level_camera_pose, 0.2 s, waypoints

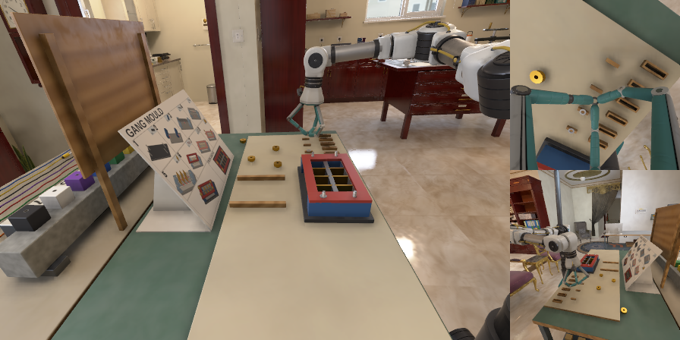R 184 379 924, -5 100 0, 99 5 -9, 9, tips 0 -10 167, 10 6 168, -10 5 168. Base. Camera 417, -3 47 88, 100 6 0
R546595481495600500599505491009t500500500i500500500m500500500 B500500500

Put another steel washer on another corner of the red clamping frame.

R547584470496600501600504491000t500508495i488493493m512493493
